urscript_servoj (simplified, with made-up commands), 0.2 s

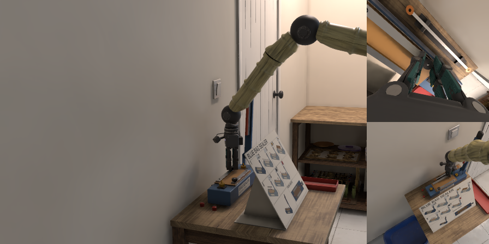R joints 114 33 -23 73 15 -39 146, 689 -761 101, 0 0 -100, -28 -96 0, 21. Torso joints 755. Base. Camera 1432 1054 691, -27 -94 -19, -96 28 -3
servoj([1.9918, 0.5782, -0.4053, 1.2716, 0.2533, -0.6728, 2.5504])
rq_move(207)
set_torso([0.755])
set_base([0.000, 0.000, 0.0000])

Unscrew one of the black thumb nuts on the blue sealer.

servoj([2.0046, 0.6079, -0.3679, 1.2713, 0.1673, -0.6649, 2.3526])
rq_move(217)
set_base([0.000, 0.000, 0.0003])
